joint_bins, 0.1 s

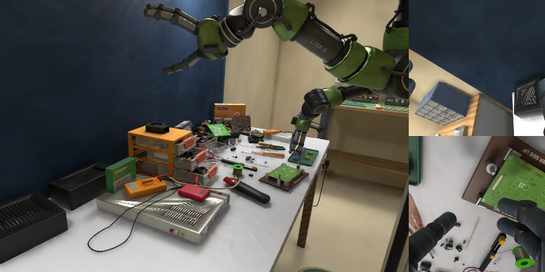R joints -30 -21 93 -44 -75 -61, 336 -165 103, 20 6 -98, -32 95 -1, 43, tips 0 -31 146, 12 30 147, -12 29 147. L joints 35 -6 123 32 -75 7, 561 443 495, 93 35 -9, 12 -54 -83, 126, tips 0 75 145, 12 -74 147, -12 -74 147. Torso joints 833. Base. Camera 170 945 475, 45 -84 -30, -87 -49 3

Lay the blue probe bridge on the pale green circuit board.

145 131 128 138 118 140 74 128 129 128 128 128 128 128 128 128 128 128 128 128 128 128 255 128 128 128 128 128 128 128 128 128 128 128 128 128
